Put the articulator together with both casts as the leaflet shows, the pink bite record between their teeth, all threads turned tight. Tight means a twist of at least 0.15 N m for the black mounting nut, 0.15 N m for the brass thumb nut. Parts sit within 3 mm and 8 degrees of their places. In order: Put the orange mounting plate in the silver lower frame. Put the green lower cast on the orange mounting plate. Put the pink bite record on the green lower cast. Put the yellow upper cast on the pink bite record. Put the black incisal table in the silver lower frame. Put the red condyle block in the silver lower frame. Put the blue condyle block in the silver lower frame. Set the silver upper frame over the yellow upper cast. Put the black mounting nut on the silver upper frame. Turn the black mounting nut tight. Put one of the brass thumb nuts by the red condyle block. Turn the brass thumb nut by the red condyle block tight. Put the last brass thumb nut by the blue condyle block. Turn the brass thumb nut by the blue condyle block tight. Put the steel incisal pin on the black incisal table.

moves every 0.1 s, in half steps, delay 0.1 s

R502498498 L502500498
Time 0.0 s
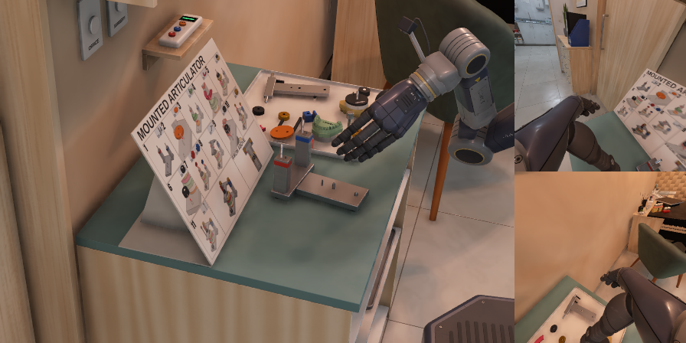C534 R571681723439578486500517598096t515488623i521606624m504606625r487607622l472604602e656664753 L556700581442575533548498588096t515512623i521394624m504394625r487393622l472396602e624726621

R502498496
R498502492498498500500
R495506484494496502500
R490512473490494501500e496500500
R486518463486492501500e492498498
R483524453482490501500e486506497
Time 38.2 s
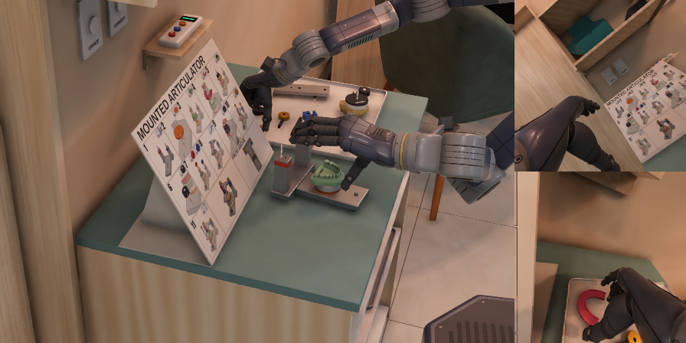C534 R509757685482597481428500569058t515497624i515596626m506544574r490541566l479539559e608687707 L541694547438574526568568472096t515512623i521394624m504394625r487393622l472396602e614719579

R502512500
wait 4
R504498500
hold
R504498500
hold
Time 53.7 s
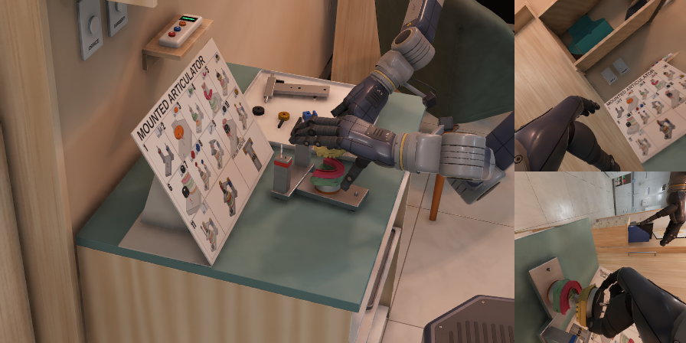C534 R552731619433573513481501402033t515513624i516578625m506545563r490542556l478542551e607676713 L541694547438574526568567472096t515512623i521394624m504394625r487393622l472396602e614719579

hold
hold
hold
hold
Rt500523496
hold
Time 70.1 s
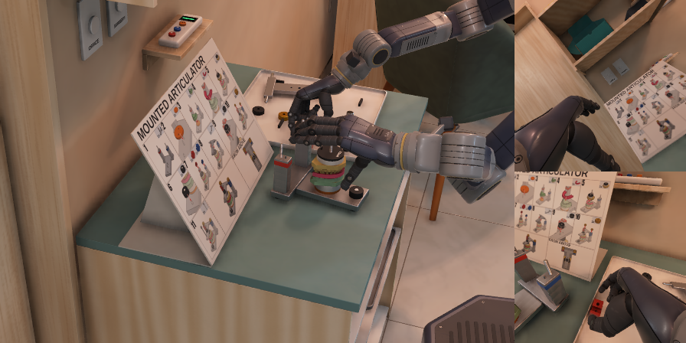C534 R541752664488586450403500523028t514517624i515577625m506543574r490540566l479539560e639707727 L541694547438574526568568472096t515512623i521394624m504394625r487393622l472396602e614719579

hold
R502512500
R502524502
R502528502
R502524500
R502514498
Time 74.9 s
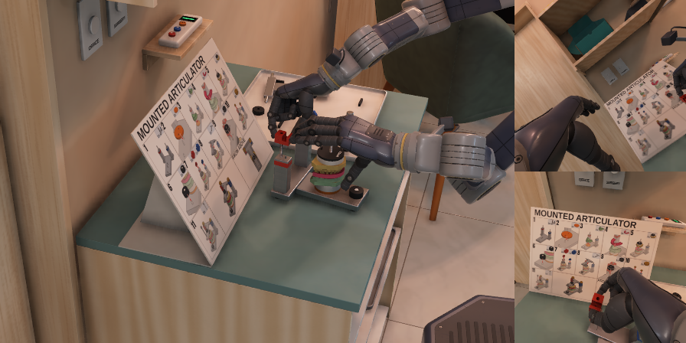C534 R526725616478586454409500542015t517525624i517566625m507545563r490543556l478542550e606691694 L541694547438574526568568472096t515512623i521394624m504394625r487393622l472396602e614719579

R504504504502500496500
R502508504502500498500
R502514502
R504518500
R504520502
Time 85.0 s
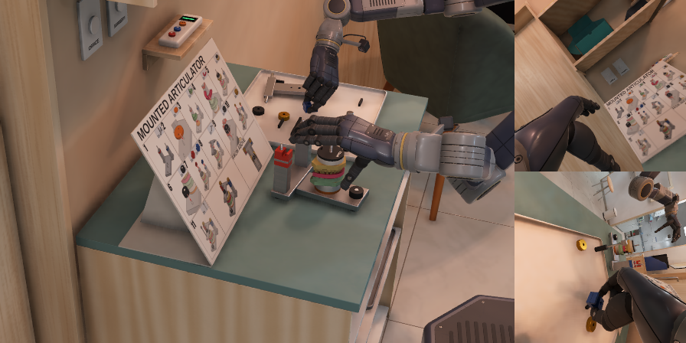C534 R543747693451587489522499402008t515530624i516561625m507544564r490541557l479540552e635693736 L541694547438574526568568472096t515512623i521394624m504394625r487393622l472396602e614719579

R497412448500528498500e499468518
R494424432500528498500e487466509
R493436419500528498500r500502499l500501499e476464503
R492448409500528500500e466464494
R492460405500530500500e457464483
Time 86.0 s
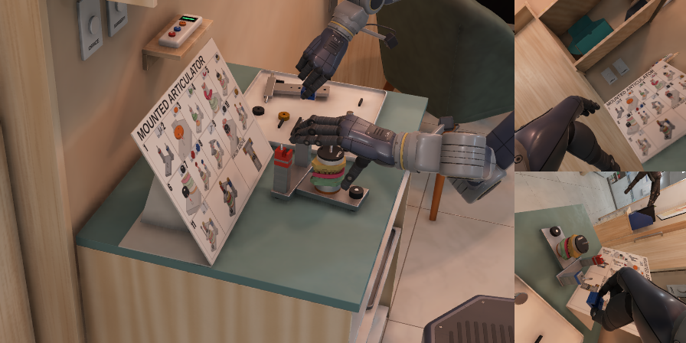C534 R538722650453587515469500405008t515530624i516561625m507545563r490543556l478542551e615676726 L541694547438574526568568472096t515512623i521394624m504394625r487393622l472396602e614719579

R497524446500520504500
R500516474
hold
hold
R504500502
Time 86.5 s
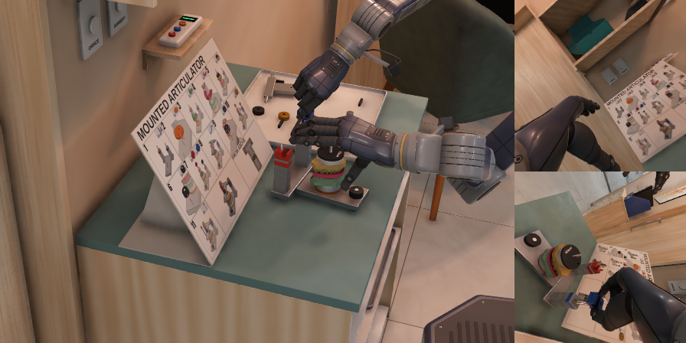C534 R537725640453586520459499409008t515530624i516561625m507545563r490543556l478542551e612679720 L541694547438574526568568472096t515512623i521394624m504394625r487393622l472396602e614719579

hold
R504502502502504500500
R504504504502506498500
R504510502502504498500
R504514502
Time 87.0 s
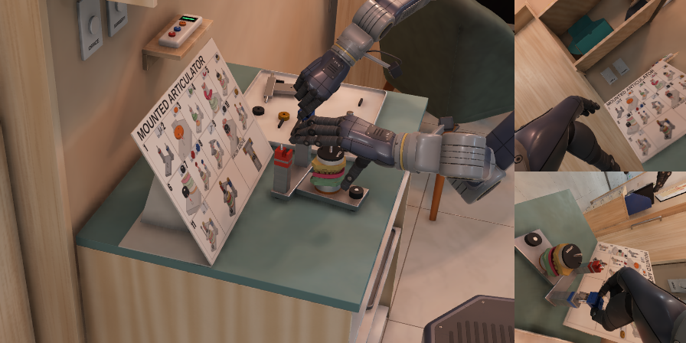C534 R538726641455586522456500410008t515530624i516561625m507545563r490543556l478542551e611680720 L541694547438574526568568472096t515512623i521394624m504394625r487393622l472396602e614719579

R504518500
R502520502
R502524502
R502526502e502508498
R502524500
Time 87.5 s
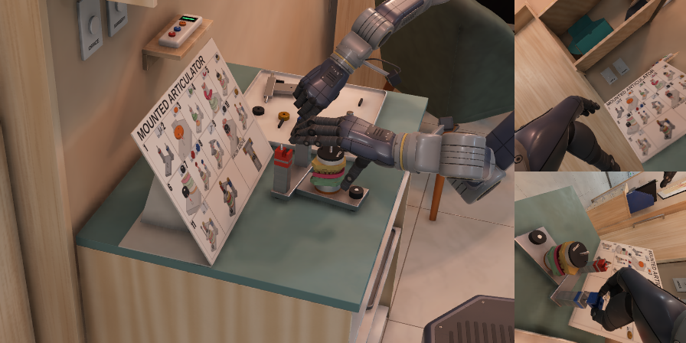C534 R538732641455586523456501410008t515530624i515561625m507545563r490543556l478542551e612683719 L541694547438574526568568472096t515512623i521394624m504394625r487393622l472396602e614719579

R504518500
hold
R504502502
hold
hold
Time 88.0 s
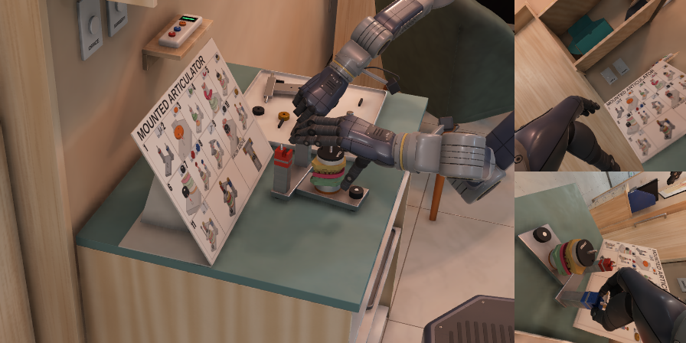C534 R538735641455586523456501410008t515530624i515561625m507545563r490543556l478542551e613684719 L541694547438574526568568472096t515512623i521394624m504394625r487393622l472396602e614719579

Rt502510497i502490497
R502500500500502500500t500499500i500499500
Rt500498500i500501500
R502496502500500500500t500497500i500503500
R502478502500498500500t500497500i500504500
R502460508t500493500i500508500m500500502r500499502l500499501
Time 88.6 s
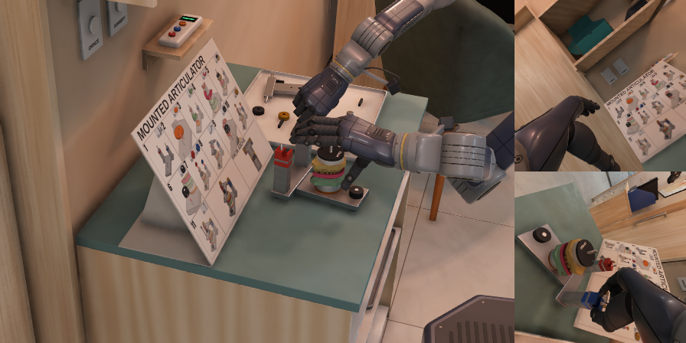C534 R538735641455586523456501410012t514527624i515564625m507545563r490543556l478542551e612683719 L541694547438574526568568472096t515512623i521394624m504394625r487393622l472396602e614719579

R502456534500496502500t501488500i500514500m500499507r500497503l501498505
R500460566502492502500m500498507r500499505l500499504e523470548
R498474590504490502500m500499508r500499503l501499506e537474558
R498490602504490502500t500497500r500501505e546482559
R500500606502488502500m499500504r500499505l501499504e551490555
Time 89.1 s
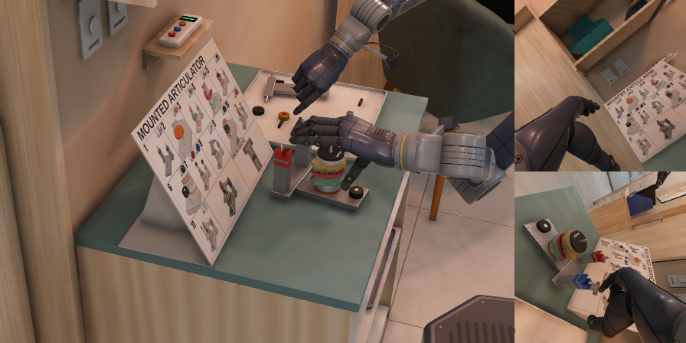C534 R537726656452585522461502408031t515515624i515579625m507543571r490541561l478540556e620677732 L541694547438574526568568472096t515512623i521394624m504394625r487393622l472396602e614719579

R500504604502488502500r500499505
R498510604504490502500
R498514604504490502500
R500518602504490502500e545520523
R500522602504490502500e539522516
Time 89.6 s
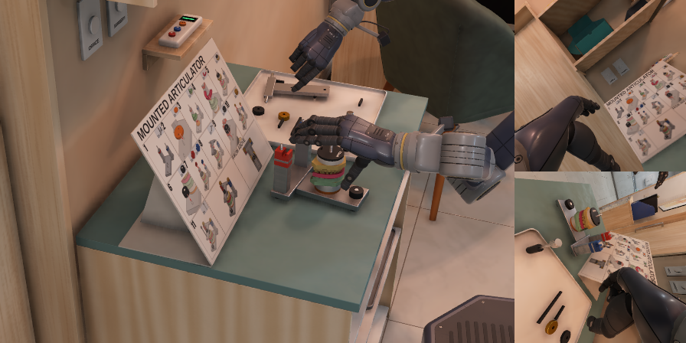C534 R536728685448584519471503404032t515514624i515579625m506543574r490540566l479539559e635680742 L541694547438574526568568472096t515512623i521394624m504394625r487393622l472396602e614719579

R498526602506488502500e532526508
R498530600506488502500e524530501
R498536596506490502500e518530497
R498542594506490502500e510528493
R499550588506490502500e501526488
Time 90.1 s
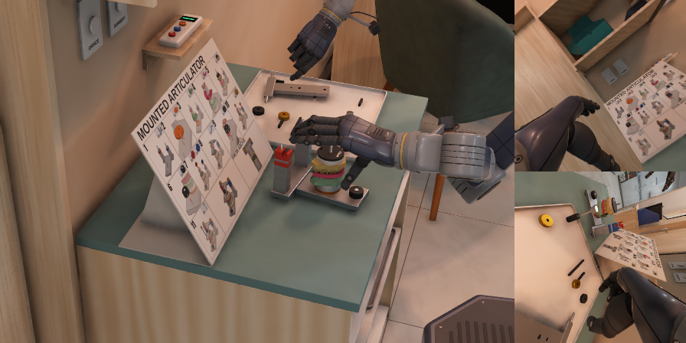C534 R535737712445582517480507402032t515514624i515579625m506543574r490540566l479539559e642687743 L541694547438574526568568472096t515512623i521394624m504394625r487393622l472396602e614719579

R501558578504490504500e493526484
R501560554504490502500
R502554530504492502500
R501530510
R502508502
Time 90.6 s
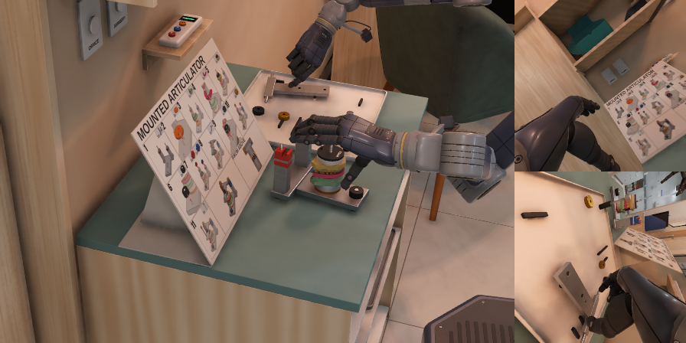C534 R535752727442580514488509401032t515514624i515579625m506543574r490540566l479539559e640693739 L541694547438574526568567472096t515512623i521394624m504394625r487393622l472396602e614719579

hold
hold
R500510498502500500500
R500522498
R500526498
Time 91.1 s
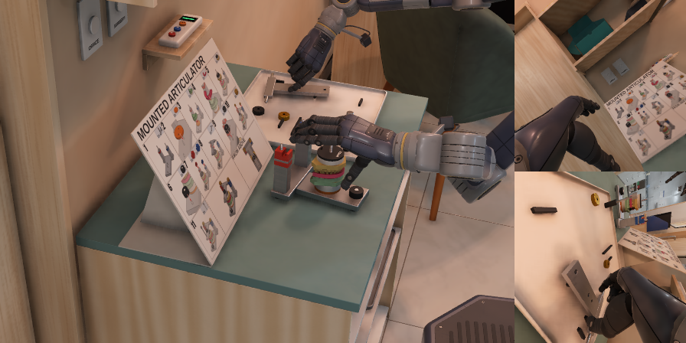C534 R535755727442580515488510401032t515514624i515579625m506543574r490540566l479539559e639695738 L541694547438574526568568472096t515512623i521394624m504394625r487393622l472396602e614719579

R500520500
R502510498
hold
hold
R502500500
hold
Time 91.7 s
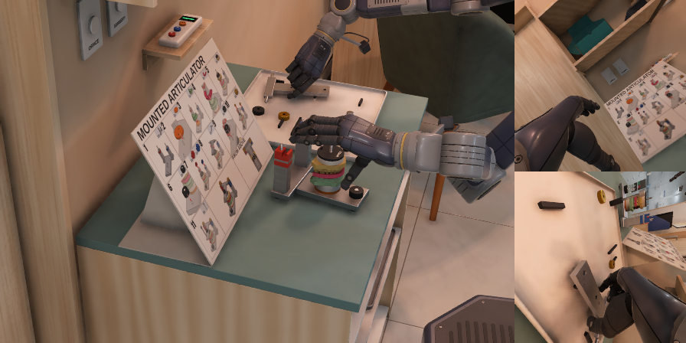C534 R535758727441580515488510401032t515514624i515579625m506543574r490540566l479539559e639696736 L541694547438574526568568472096t515512623i521394624m504394625r487393622l472396602e614719579

Rt500504500i500496500
Rt500505500i500495500
Rt500505500
Rt500504500i500496500
Rt500504500i500496500
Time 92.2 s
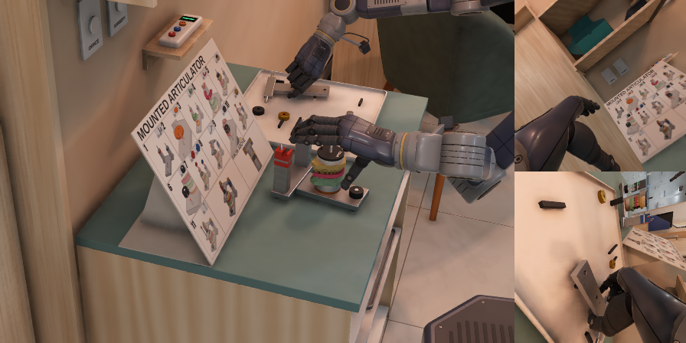C534 R535758727441580515488510401025t515519624i515574625m506543574r490540566l479539559e639696736 L541694547438574526568568472096t515512623i521394624m504394625r487393622l472396602e614719579

Ri500496500
Rt500503500i500496500
Rt500503500i500496500
Rt499504500i499496500
Ri499501500
Rt500506499i500493499m500500499r500500499
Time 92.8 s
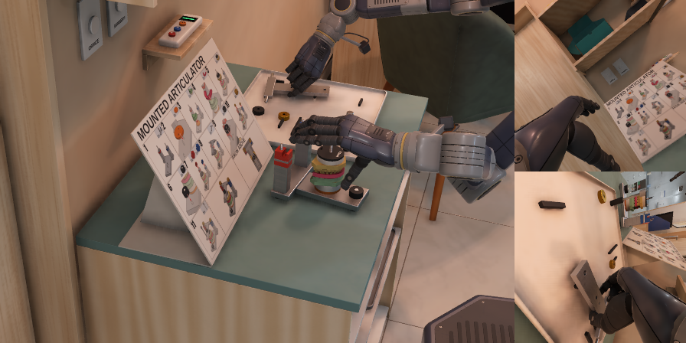C534 R535758727441580515488510401018t515524624i515571626m506543574r490540566l479539559e639696736 L541694547438574526568568472096t515512623i521394624m504394625r487393622l472396602e614719579

Rt501513497i502485496m500500497r500500497l500500498
Rt502520494i503478493
Rm500500497r500500497l501500497
Rt502521494i503478493m500500497r500500497
Rm500500497r500500497l501501498
Rm500500497r500500497l500500498
R502494500i503479494m500500497r500500497l500500498
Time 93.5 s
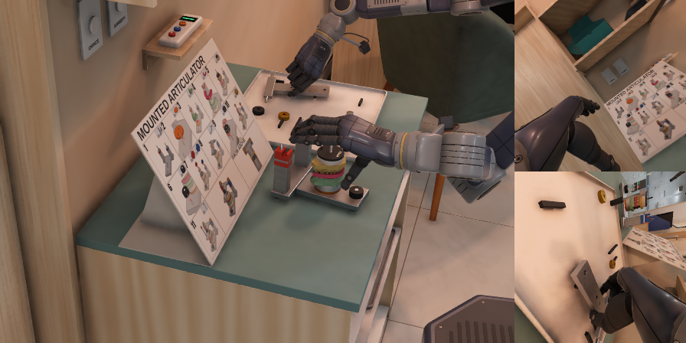C534 R535758727441580515488510401016t515525624i515568625m506543568r490540561l479540555e639696736 L541694547438574526568568472096t515512623i521394624m504394625r487393622l472396602e614719579

R502474500500502500500
R504450498500504500500m500500497r500501497l500501498e511478521
R512426497500506500500e522468531
R522408493498508502500e532464536
R539404490498510502500m500501498r499501499l500501499
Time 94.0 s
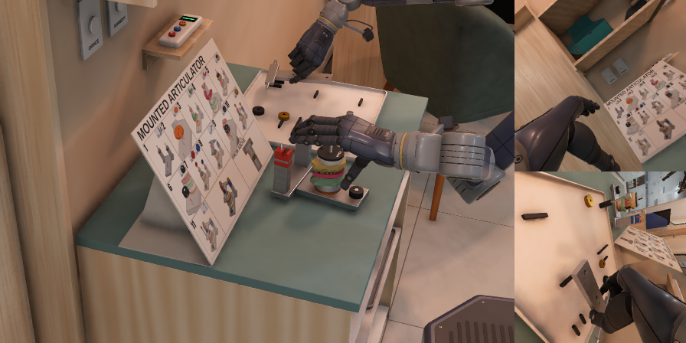C534 R537744727442579518484510402016t515525624i515568625m506543564r490541557l479541552e644690743 L541694547438574526568567472096t515512623i521394624m504394625r487393622l472396602e614719579

R555412487498510500500
R571426486498510500500
R585442483498510502500t501521494m500501500r500502499l500501499e581482527
R593458482498510502500e591484522
R599472480496510500500e593490512
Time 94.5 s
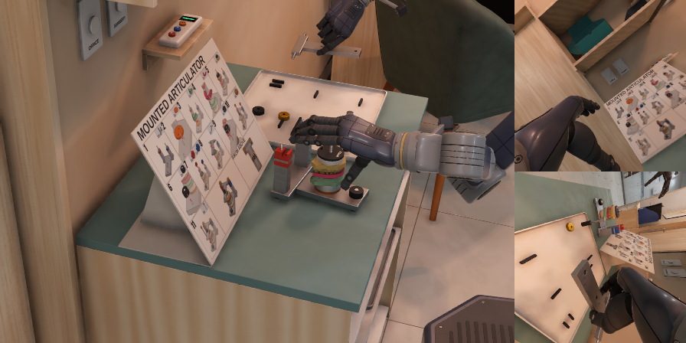C534 R557726723443579522474508404016t515525624i515568625m506545563r490543556l478542551e666684751 L541694547438574526568568472096t515512623i521394624m504394625r487393622l472396602e614719579

R602486478496510500500e594502500
R600494478498508502500e599504492
R585500481498508502500
R565504486498506500500
R535504492
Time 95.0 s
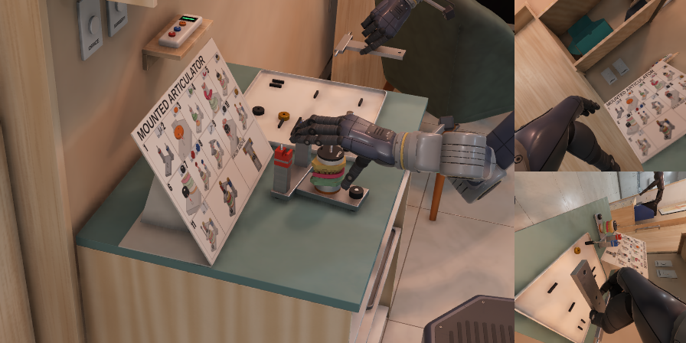C534 R580724719444579525466506406017t515525624i515568625m506545563r490543556l478542551e690685748 L541694547438574526568568472096t515512623i521394624m504394625r487393622l472396602e614719579

hold
hold
hold
B500501500
B503507503
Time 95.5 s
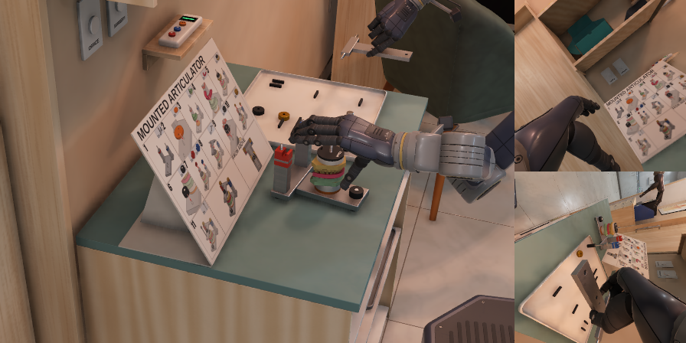C534 R582725718445579525466506406017t515525624i515568625m506545563r490543556l478542551e691685748 L541694547438574526568567472096t515512623i521394624m504394625r487393622l472396602e614719578

B508518508
L498502492500500498500 B514531514
R497496488 B519542518
B522551521
B523555523
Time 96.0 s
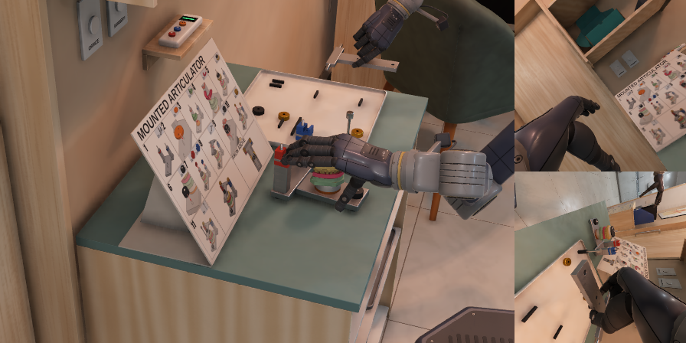C534 R567725695443579522471505404017t515525624i515568625m506545563r490543556l478542551e674685731 L535694522437574522570567476096t515512623i521394624m504394625r487393622l472396602e606719557

B523555524
B522552523
B520546520
B516537516
B511526511
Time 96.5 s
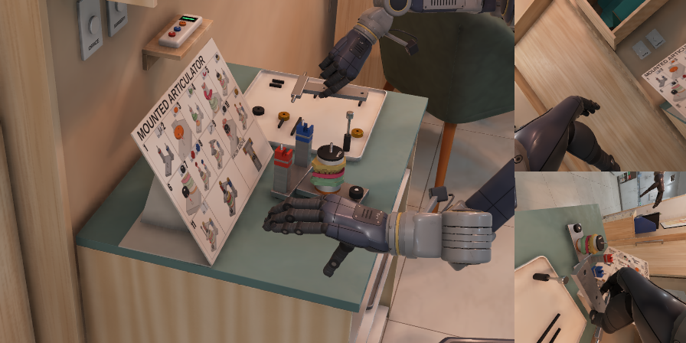C534 R547725660442579518479506402017t515525624i515568625m506545563r490543556l478542551e652685705 L529694485435574517572567481096t515512623i521394624m504394625r487393622l472396602e598719526

B505513506
hold
hold
hold
Rt500521494
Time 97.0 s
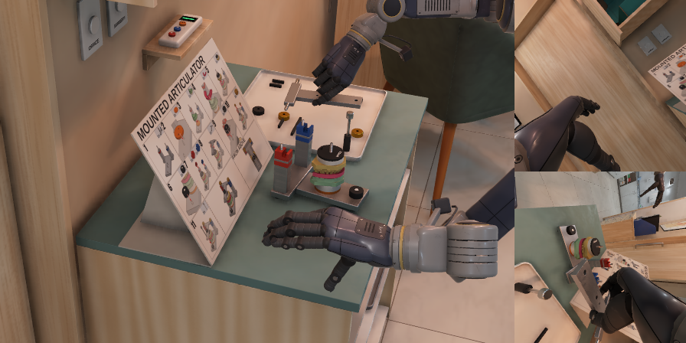C534 R546725657441579517480505402017t515525624i515568625m506545563r490543556l478542551e650685701 L530693482435574516572567482096t515512623i521394624m504394625r487393622l472396602e597719523

hold
hold
hold
hold
hold
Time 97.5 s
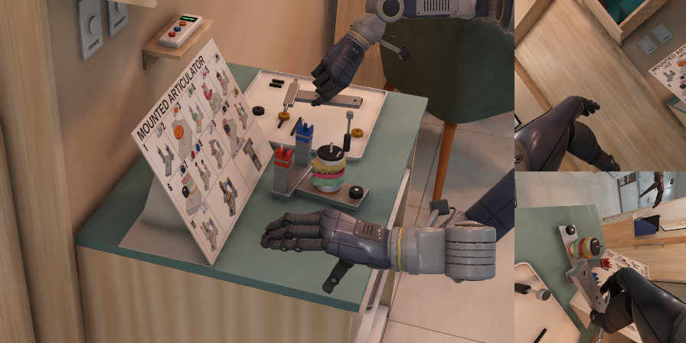C534 R545725656442579517480506402016t514525624i515568625m506545563r490543556l478542551e650685701 L529694481435574516572567482096t515512623i521394624m504394625r487393622l472396602e597719522

R504494470500504502500
R504490438498510502500
R507488412498514502500
R508490398498518502500
R509496390496518504500
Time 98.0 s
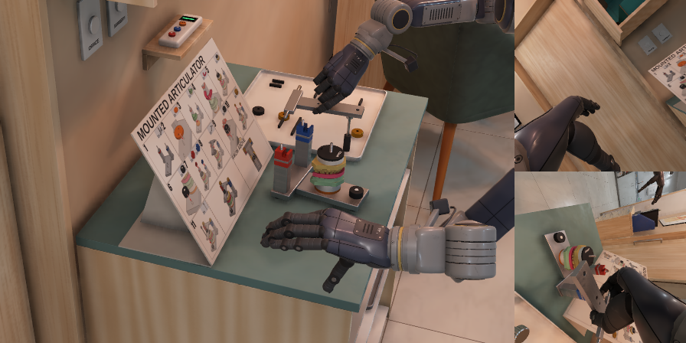C534 R546723640442579521470504405016t514525624i515568625m506545563r490543556l478542551e642688701 L529694481435574516572567482096t515512623i521394624m504394625r487393622l472396602e597719523

R508504394496518504500
R505516418496516504500
R503524446498512504500
R504518474500508504500
hold
